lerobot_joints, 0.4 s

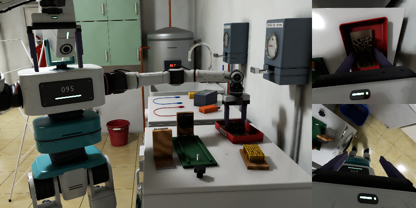R joints 158 14 -106 78 -26 106 -115, 302 -43 427, 0 0 -100, 0 -100 0, 128. L joints 102 92 -102 43 -91 90 -67, 242 792 42, 0 0 -100, 31 95 0, 75. Torso joints 394. Base. Camera 1273 -183 533, -86 44 -26, 46 89 -3
{"right_j1.pos": 157.5, "right_j2.pos": 13.5, "right_j3.pos": -106.1, "right_j4.pos": 78.1, "right_j5.pos": -26.5, "right_j6.pos": 106.4, "right_j7.pos": -115.4, "right_grip.pos": 100, "left_j1.pos": 101.9, "left_j2.pos": 91.8, "left_j3.pos": -101.6, "left_j4.pos": 42.8, "left_j5.pos": -90.6, "left_j6.pos": 89.9, "left_j7.pos": -66.8, "left_grip.pos": 59, "t1.pos": 394.5, "forward.pos": 0.0, "left.pos": 0.0, "turn_left.pos": 0.0}

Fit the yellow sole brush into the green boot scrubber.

{"right_j1.pos": 157.5, "right_j2.pos": 13.5, "right_j3.pos": -106.1, "right_j4.pos": 78.1, "right_j5.pos": -26.5, "right_j6.pos": 106.4, "right_j7.pos": -115.4, "right_grip.pos": 100, "left_j1.pos": 113.1, "left_j2.pos": 98.4, "left_j3.pos": -98.6, "left_j4.pos": 58.7, "left_j5.pos": -100.1, "left_j6.pos": 100.4, "left_j7.pos": -58.7, "left_grip.pos": 71, "t1.pos": 394.5, "forward.pos": 0.0, "left.pos": 0.0, "turn_left.pos": 0.0}
